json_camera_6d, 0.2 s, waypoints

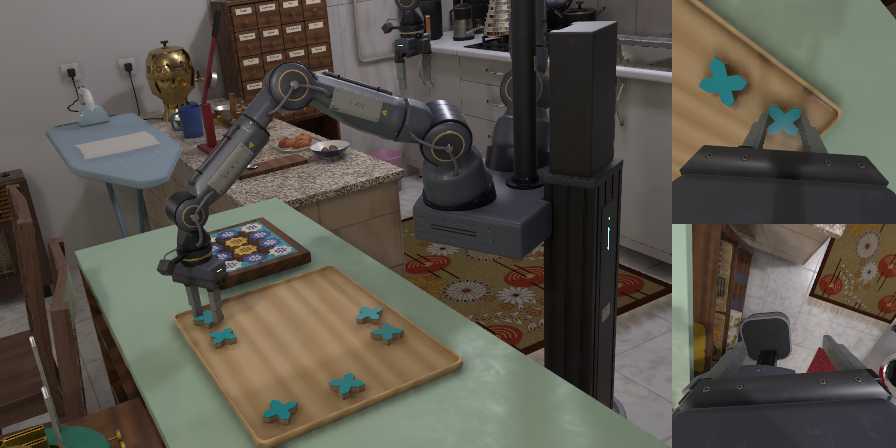R 220 -398 1978, 11 92 36, 63 -35 69, 110. L -261 182 1444, 11 92 36, -84 -11 53, 44. Base. Camera 694, -11 -92 -36
{"right": {"position": [0.220, -0.398, 1.978], "rotation": [-0.765, -0.156, 0.625, 0.635, -0.347, 0.690], "gripper": 0.110}, "left": {"position": [-0.261, 0.182, 1.444], "rotation": [-0.532, 0.364, -0.764, -0.839, -0.111, 0.532], "gripper": 0.044}, "base": [0.000, 0.000, 0.000]}

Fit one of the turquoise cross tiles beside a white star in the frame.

{"right": {"position": [0.220, -0.398, 1.978], "rotation": [-0.765, -0.157, 0.625, 0.635, -0.346, 0.691], "gripper": 0.110}, "left": {"position": [-0.264, 0.154, 1.439], "rotation": [-0.544, 0.363, -0.757, -0.832, -0.116, 0.543], "gripper": 0.040}, "base": [0.000, 0.000, -0.001]}
